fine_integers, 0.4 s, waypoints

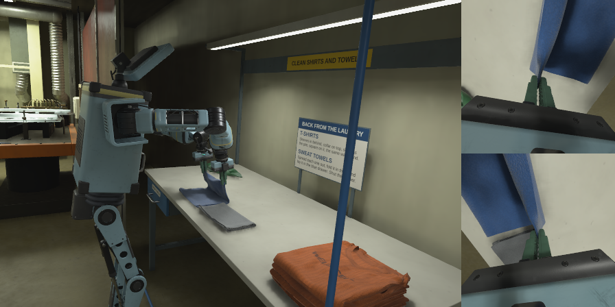R 507 -138 922, 13 0 -99, 99 -6 13, 4. L 513 113 920, 14 -1 -99, -99 5 -14, 6. Base. Camera -291 -1533 1404, 50 84 -20, 86 -50 6
50708,-13751,92166,22130,20887,1460,408,51302,11275,92034,-20935,22051,-1540,583,0,0,0

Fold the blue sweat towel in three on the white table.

49527,-13755,92226,21982,20745,1760,0,50185,11299,92128,-20827,22008,-1935,720,4,4,0
